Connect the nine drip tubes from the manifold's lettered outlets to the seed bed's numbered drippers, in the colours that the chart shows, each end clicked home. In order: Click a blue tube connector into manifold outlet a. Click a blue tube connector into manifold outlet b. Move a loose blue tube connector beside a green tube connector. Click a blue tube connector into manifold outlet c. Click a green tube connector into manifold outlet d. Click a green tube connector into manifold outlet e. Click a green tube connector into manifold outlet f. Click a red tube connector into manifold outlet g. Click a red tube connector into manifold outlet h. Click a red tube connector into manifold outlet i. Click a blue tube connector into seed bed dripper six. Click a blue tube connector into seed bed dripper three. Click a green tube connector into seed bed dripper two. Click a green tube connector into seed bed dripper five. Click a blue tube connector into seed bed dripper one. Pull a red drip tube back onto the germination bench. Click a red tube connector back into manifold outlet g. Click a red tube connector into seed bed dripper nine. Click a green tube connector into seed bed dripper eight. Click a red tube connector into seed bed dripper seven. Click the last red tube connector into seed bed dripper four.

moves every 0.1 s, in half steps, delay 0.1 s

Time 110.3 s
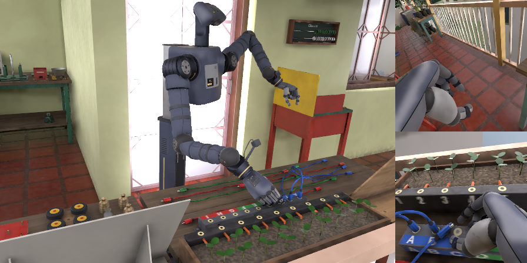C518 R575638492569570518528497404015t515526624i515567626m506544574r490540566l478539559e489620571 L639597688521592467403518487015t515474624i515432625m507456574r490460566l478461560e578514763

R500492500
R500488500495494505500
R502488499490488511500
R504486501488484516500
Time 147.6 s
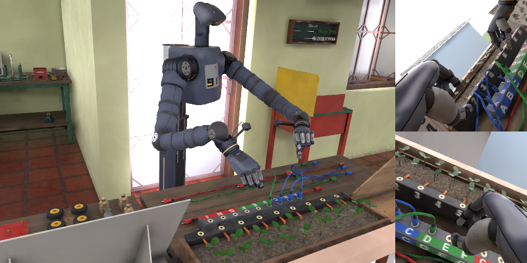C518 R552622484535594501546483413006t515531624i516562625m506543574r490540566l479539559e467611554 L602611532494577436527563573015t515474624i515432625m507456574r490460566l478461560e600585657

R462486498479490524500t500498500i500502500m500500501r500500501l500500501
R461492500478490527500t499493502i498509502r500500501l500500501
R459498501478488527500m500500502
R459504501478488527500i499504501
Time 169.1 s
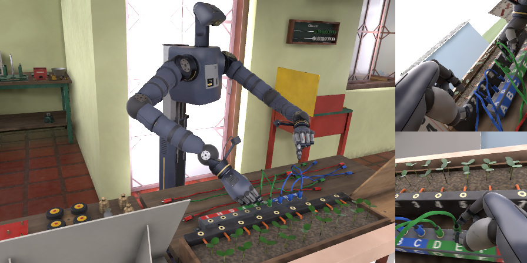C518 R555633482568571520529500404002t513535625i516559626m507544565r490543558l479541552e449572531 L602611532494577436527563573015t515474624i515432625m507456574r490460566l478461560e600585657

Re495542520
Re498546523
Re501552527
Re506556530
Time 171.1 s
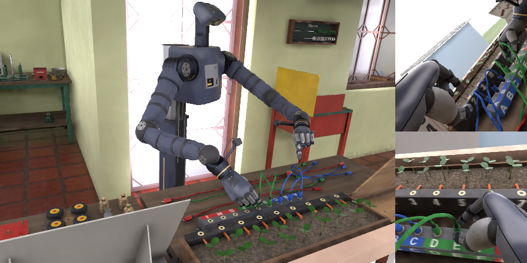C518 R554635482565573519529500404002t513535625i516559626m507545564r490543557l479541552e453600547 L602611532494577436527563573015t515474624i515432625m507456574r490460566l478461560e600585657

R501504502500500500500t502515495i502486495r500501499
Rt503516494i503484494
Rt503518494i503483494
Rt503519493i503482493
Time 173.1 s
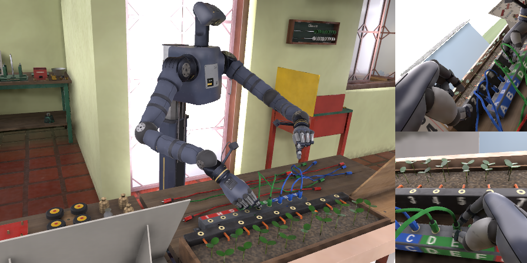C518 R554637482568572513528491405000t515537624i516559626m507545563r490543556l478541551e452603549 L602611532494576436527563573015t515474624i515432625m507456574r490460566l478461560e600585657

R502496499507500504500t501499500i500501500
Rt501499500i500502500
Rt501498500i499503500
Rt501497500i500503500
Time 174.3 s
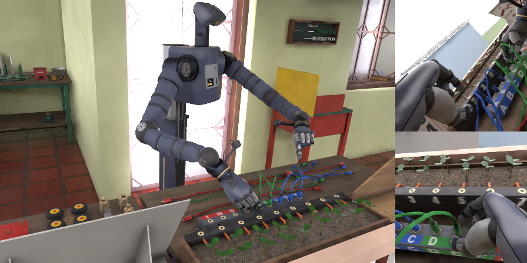C518 R554637482566573517529497404016t515526624i516569625m506544570r490540565l478539557e453601548 L602611532494577436527563573015t515474624i515432625m507456574r490460566l478461560e600585657

Rm500500502
R500498500m500500502
R496490499m500500502
R489480499m500500502
R479468497496500509500m500500502
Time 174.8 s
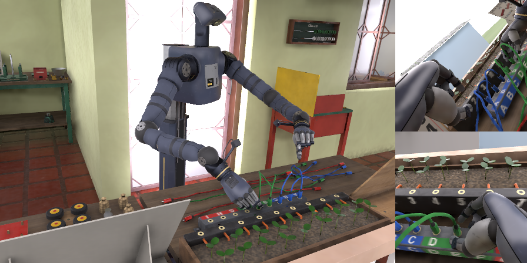C518 R554635482566573517528497404015t515525624i516569625m506543573r490540566l478539559e453601548 L602611532494577436527563573015t515474624i515432625m507456574r490460566l478461560e600585657

R470456498492498519500
R461450500490500525500
R453450502490500532500
R450452505488500534500
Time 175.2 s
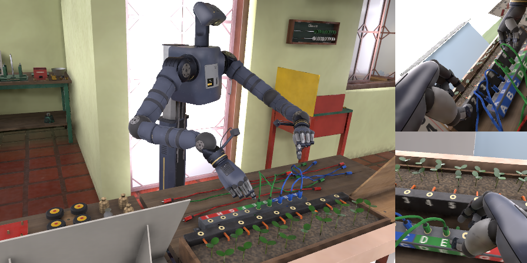C518 R546626481554583513529496404015t515525624i516569625m507543574r490540566l478539559e447595545 L602611532494577436527563573015t515474624i515432625m507456574r490460566l478461560e600585657

R446458506486500535500
R440466510486500535500
R439472512488500534500
R438480514488500534500
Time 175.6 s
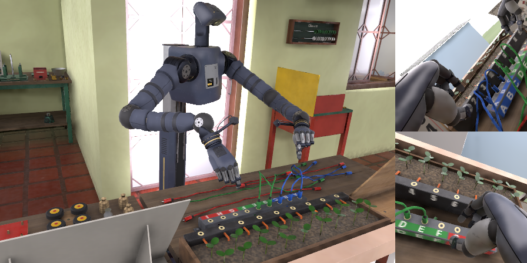C518 R532618482531595503530494405015t515525624i516569625m507543574r490540566l478539559e439584541 L602611532494577436527563573015t515474624i515432625m507456574r490460566l478461560e600585657

R436488515488498534500
R434496517489498536500
R435500519489500536500
R435506521488500534500
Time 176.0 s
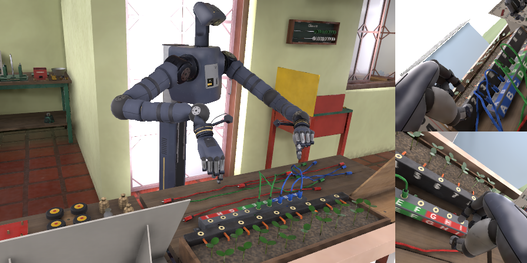C518 R517616486505600494532493406015t515525624i516569625m507543574r490540566l478539559e432575541 L602611532494577436527563573015t515474624i515432625m507456574r490460566l478461560e600585657

R437514521486500535500
R437522521486500535500
R439528520489500536500
R443536519489500536500e488484503
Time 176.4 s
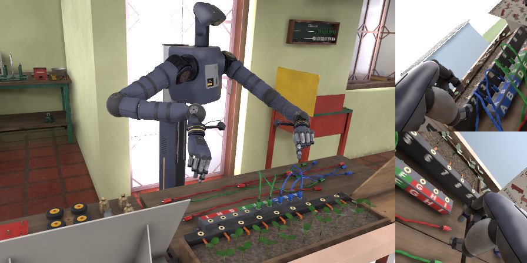C518 R502619490480597484534492406015t515525624i516569625m507543574r490540566l478539559e427573545 L602611532494577436527563573015t515474624i515432625m507456574r490460566l478461560e600585657

R449542518486500535500e495482497
R457552518488502534500e505484488
R465558516488502534500
R474556511486500535500
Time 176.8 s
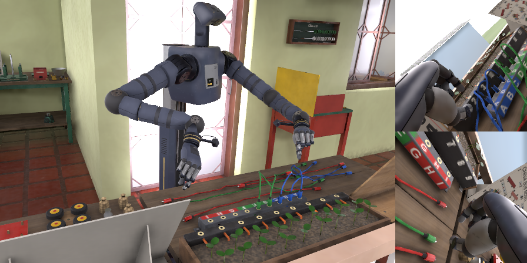C518 R491629493455586476535492407015t515525624i516569625m507543574r490540566l478539559e425570544 L602611532494577436527563573015t515474624i515432625m507456574r490460566l478461560e600585657

R485548506488500532500
R497536505491500527500
R501526504492500523500
R502514501
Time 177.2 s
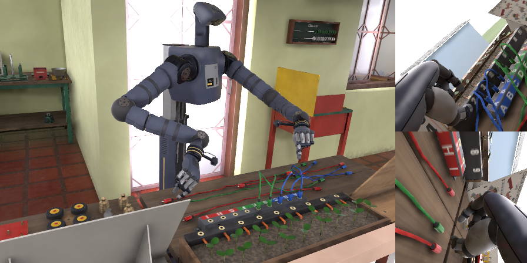C518 R487638494437571469537493407015t515525624i516569625m507543574r490540566l478539559e432577543 L602612532494577436527563573015t515474624i515432625m507456574r490460566l478461560e600585657

R501506502499500504500
hold
hold
R498518501499488498500
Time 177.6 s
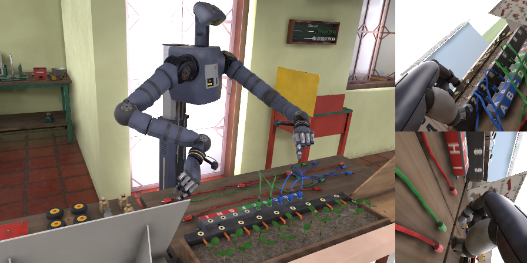C518 R487639494434568468537493407015t515525624i516569625m507543574r490540566l478539559e434581543 L602611532494577436527563573015t515474624i515432625m507456574r490460566l478461560e600585657

R499536502500478500500
R499538502500482500500
R501530502
R501526502
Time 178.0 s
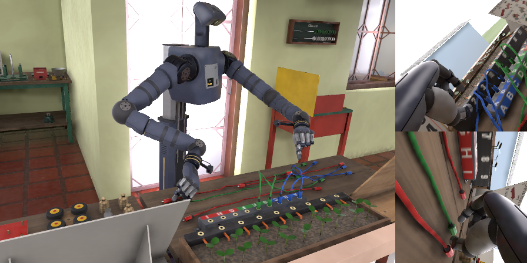C518 R487646494438568461547493412015t515525624i516569625m507543574r490540566l478539559e432580544 L602611532494577436527563573015t515474624i515432625m507456574r490460566l478461560e600585657

R500518500
R498514501
Rt505500501
Rt505504501i500495500
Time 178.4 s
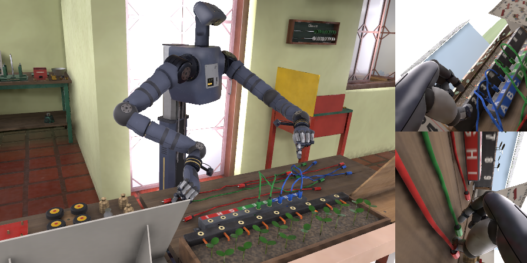C518 R488648495438568461547492412015t511526624i515569625m507543574r490540566l478539559e432583545 L602611532494576436527563573015t515474624i515432625m507456574r490460566l478461560e600585657

hold
Rt505506500i500495500
Rt505507500i501493500
Rt505508500
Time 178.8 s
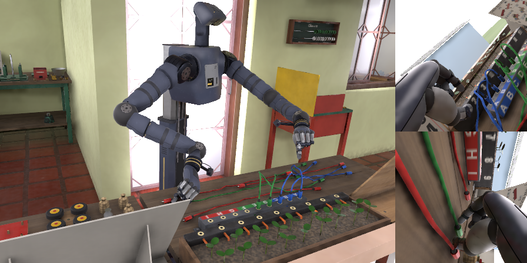C518 R488648495438568461547492412012t510528625i515567626m507543574r490540566l478539559e433583545 L602611532494576436527563573015t515474624i515432625m507456574r490460566l478461560e600585657

Ri501492500
Rt504507500i501491499
Rt504507500i501490499
Rt504507500i502488499
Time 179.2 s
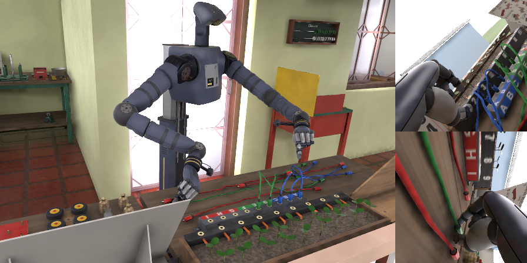C518 R488648494439568460548491412004t511534625i515563627m507543574r490540566l478539559e432583545 L602611532494576436527563573015t515474624i515432625m507456574r490460566l478461560e600585657

Rt504507499i502488498
Ri502490497r500500499
Rt504510497i502485495m500500498r500500498l501500499
Rt504514495i503481493m500500497r500500497l501501497
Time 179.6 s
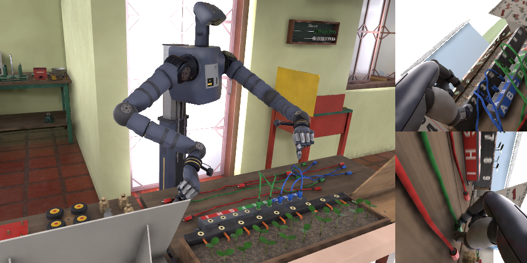C518 R488648494439568460548491412001t512537625i515562627m507543574r490540566l478539559e432583545 L602611532494576436527563573015t515474624i515432625m507456574r490460566l478461560e600585657

Rt504514495i503480493m500500497r500500497
Rt504515495i504479493m500500497r500500497l501500497
Rm500500497r500500497l500500498
Rm500500497r500500497l500500498
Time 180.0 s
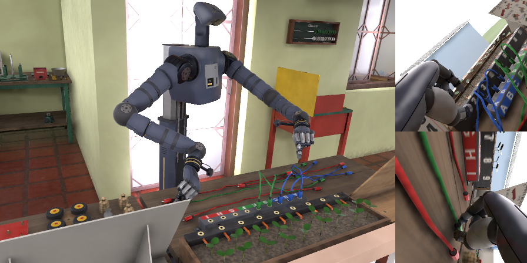C518 R488647494439568460548491413000t512538624i515561627m507544570r491540562l479540556e432583545 L602611532494576436527563573015t515474624i515432625m507456574r490460566l478461560e600585657

hold
Rm500500497r500500497l500501498
R495506503507502496500t503515495i503478493m500500497l500501498e496486493
R495496503511502487500i503478492m500500497r499501498l500501498
R496478501513502478500i503477492m500500497r499501498l500501498
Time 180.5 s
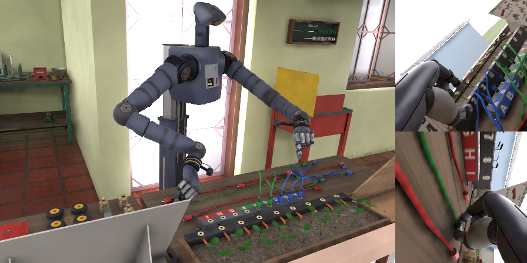C518 R488647494439569460547491412000t513538624i516561627m507544566r491540558l479541553e432582545 L602611532494576436527563573015t515474624i515432625m507456574r490460566l478461560e600585657

R502456501515502471500t503514495i503481493
R516446504517502469500t503514496i503483495m500501498r500501499
R533448508517502469500t503513496i503485495r500502499e490430486
R543452505517502469500t503510497i502489497e477492516
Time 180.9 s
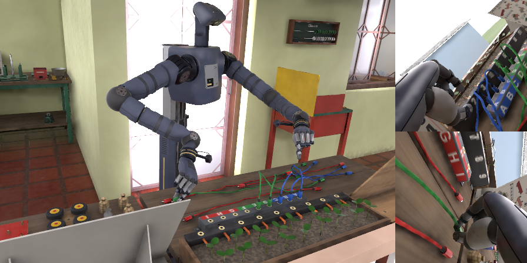C518 R489640495455584469544491411001t512536625i515559627m507544564r490541557l478542551e428563540 L601611532494577436527563573015t515474624i515432625m507456574r490460566l478461560e600585657

R548458500514504467500t503511497m500500501r500501500l500500501e479520522
R553464496514504467500t503512497r500500501e492516510
R558472493516502467500m500500502e504508499
R561480488516502467500e509504494
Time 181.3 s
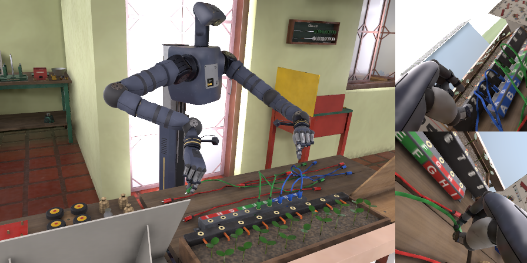C518 R500631496476595481540491409001t512535625i516559627m507545564r490542556l478542551e425564542 L602611532494577436527563573015t515474624i515432625m507456574r490460566l478461560e600585657

R562482484514502465500e512502491
R559484482516502465500t503513496i502487496
R559490480516502465500t503515495i502486495m500500499
R560490476516502465500t503516495i502484495r500501499
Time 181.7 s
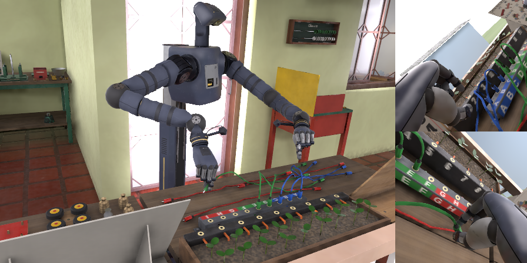C518 R515628493501600493537493407001t512536625i516559627m507545565r490542557l478542552e428564540 L602612532494577436527563573015t515474624i515432625m507456574r490460566l478461560e600585657

R559492472514502467500t503517494i502483494m500500498l501500499
R556496469514504467500t503518494i502481493
R555502467516504465500t504518494
R555506465516502465500
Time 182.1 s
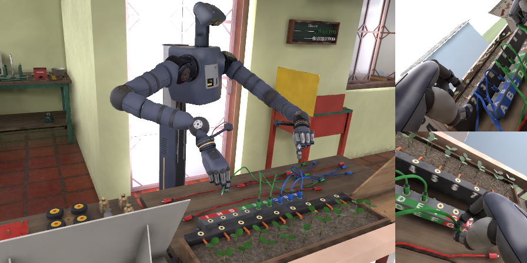C518 R529626487527596504533494406001t512536625i515559627m507545563r490543556l478542551e433566537 L602611532494577436527563573015t515474624i515432625m507456574r490460566l478461560e600585657

R552510461516502465500
R546516463514502465500
R535526470514502465500
R522530480515502469500
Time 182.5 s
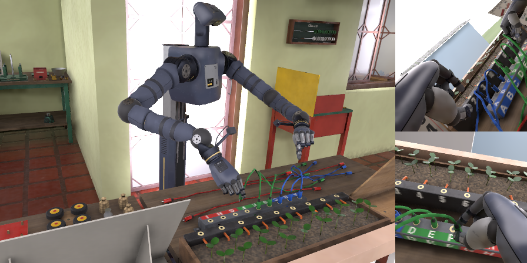C518 R541627480551585514530498405001t512536625i515559627m507545563r490543556l479542551e440578537 L602611532494577436527563573015t515474624i515432625m507456574r490460566l478461560e600585657

R508528490512502474500
R501520496507502480500t504517494i503483494
R498512499504502491500t503512496i502487496
Rt503510497i502489497
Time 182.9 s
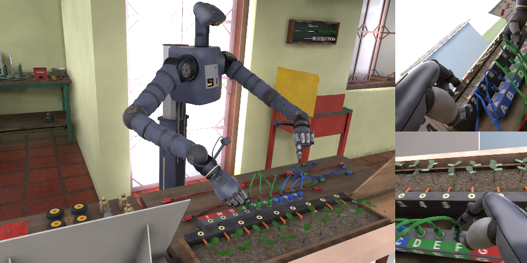C518 R545632477567571520529500404001t512536625i515559627m507545563r490543556l479542551e443584539 L602611532494577436527563573015t515474624i515432625m507456574r490460566l478461560e600585657

Rm500500501r500500501l500500501
Rt504512497r500499501
Rt503512497m500500502
hold
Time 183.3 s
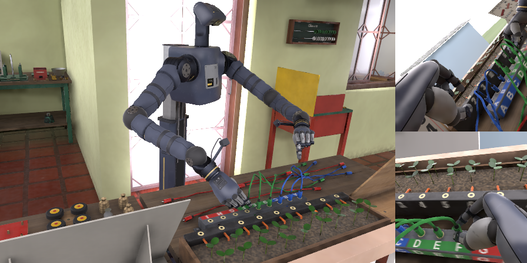C518 R545633477568571520528500404001t512536625i516559627m507545564r490543557l478542552e443585539 L602611532494577436527563573015t515474624i515432625m507456574r490460566l478461560e600585657

hold
hold
hold
hold
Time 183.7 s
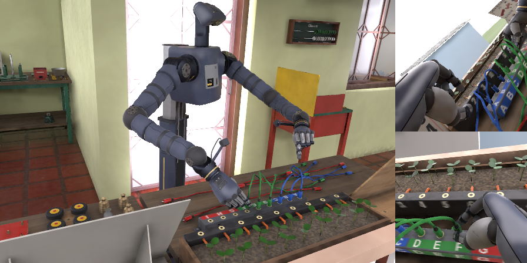C518 R545633477568571520529500404001t512536625i516559627m507545565r490542557l478542552e443585539 L602611532494577436527563573015t515474624i515432625m507456574r490460566l478461560e600585657

hold
hold
hold
R499500502t503513496i501488496
Rm500500499
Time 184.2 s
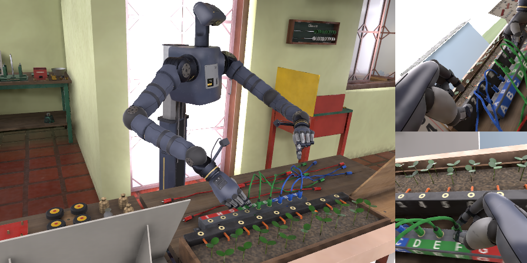C518 R545633477568571520529500404001t512536625i516559627m507545565r490542557l478542552e443585539 L602611532494577436527563573015t515474624i515432625m507456574r490460566l478461560e600585657

R499504502
R499508502
R500512500
R500510500498500501500
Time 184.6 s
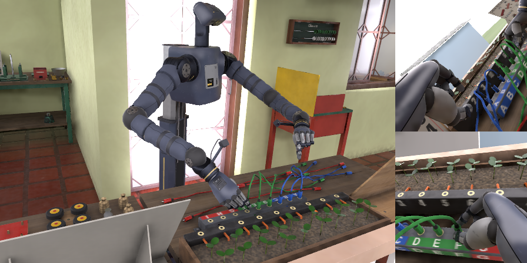C518 R544634477568571520529500404001t512536625i515559627m507545564r490542557l478542552e443585540 L602611532494577436527563573015t515474624i515432625m507456574r490460566l478461560e600585657

hold
Rt502514496i502486496m500500499r499501499
R500504500t503515495i503485495l500500499
Rt503517494i503483494
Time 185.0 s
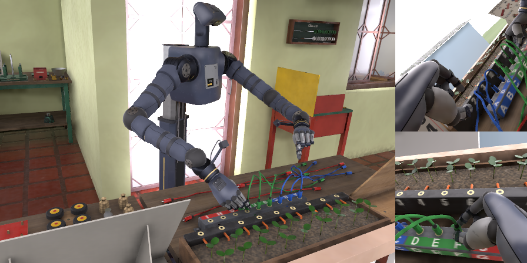C518 R544635477568571520529499404001t513536625i515559627m507545564r490543557l478542552e443586540 L602611532494577436527563573015t515474624i515432625m507456574r490460566l478461560e600585657

Rt503521492i503478492
R500508500498500501500t505531486i505470486l501500500
R500512500496500499500t506537481i507464481
R498518501494500500500i508463481
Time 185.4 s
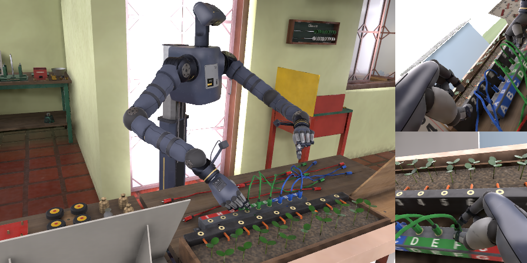C518 R544635477568571519528498404000t513537625i515559627m507545563r489543556l478542551e443586540 L602611532494577436527563573015t515474624i515432625m507456574r490460566l478461560e600585657

R498524501493500498500t505536482
R499528502493500498500
R497532503494500500500
hold
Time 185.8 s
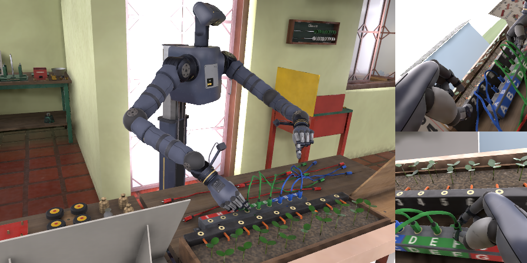C518 R544636477570570514528491404000t514537625i516559627m507545563r489543556l478542551e443588541 L601611533494576436527563573015t515474624i515432625m507456574r490460566l478461560e600585657

hold
hold
hold
hold
hold
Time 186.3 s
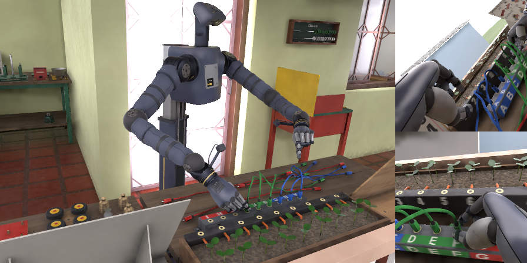C518 R544637477570570514528490405000t514538624i516559627m507545563r489543556l478542551e443588542 L602611532494576436527563573015t515474624i515432625m507456574r490460566l478461560e600585657

R500514500505500505500
R499506498510500506500t502527489i505470487m500500499
R501502498509500504500t501509497i502489497m500500499
R501498498507500502500t501499500i500501500m500500501
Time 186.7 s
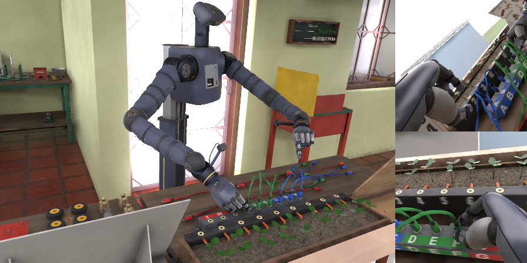C518 R544637477569571516528495404000t513537625i516559627m507545563r489543556l478542551e443588541 L602611532494577436527563573015t515474624i515432625m507456574r490460566l478461560e600585657

Rt500498500i499502500m500500501
R500498500501500502500t501498500i499503500
R500498500t500497499i499504499
Rt501489499i499510498m500500502r500500502l500499501
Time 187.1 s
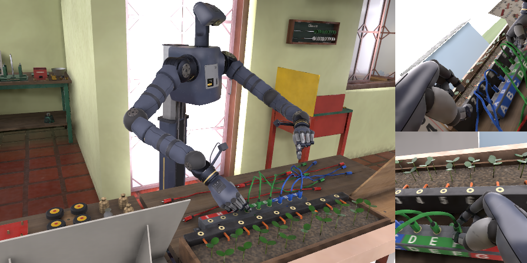C518 R544637477568571518528497404004t514534625i515562627m507545564r489543556l478542551e443587541 L602611532494577436527563573015t515474624i515432625m507456574r490460566l478461560e600585657

Rt501491500i500507499m500497505r501497504l501498505
Rt501494500i500503499m499499507r500498506l500499504
Rm499500506r500499503l500499503
Rm500502504r500500502l500500502
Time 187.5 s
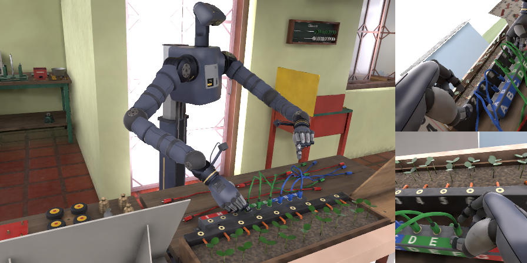C518 R544637477568571518528497404015t515526624i515569626m506543570r490541561l478540555e443587541 L602611532494577436527563573015t515474624i515432625m507456574r490460566l478461560e600585657

Rm500500502r500500502
Rm500500502l500500502
Rr500500502
Rm500500502r500500502l500500502
Rr500500502
R496492499l501500501
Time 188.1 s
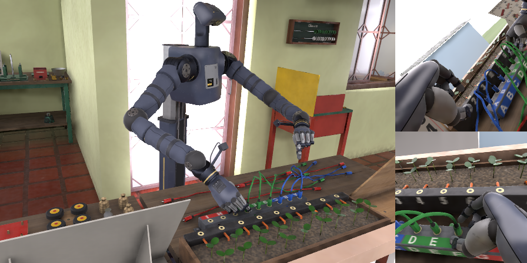C518 R544637477568571518528497404016t515526624i515569625m506543574r490541565l478540558e443587541 L602611532494577436527563573015t515474624i515432625m507456574r490460566l478461560e600585657

R491484498
R485474498496498507500l501499501
R481464497490496517500
R474456495486496526500
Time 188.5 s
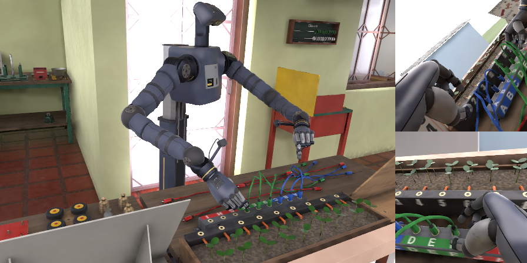C518 R542633476565574517529496405016t515526624i515569625m506543574r490541566l479539560e441584540 L602611532494577436527563573015t515474624i515432625m507456574r490460566l478461560e600585657

R470456496485496531500
R466456497484496533500
R464460497482496534500
R462462498482496534500
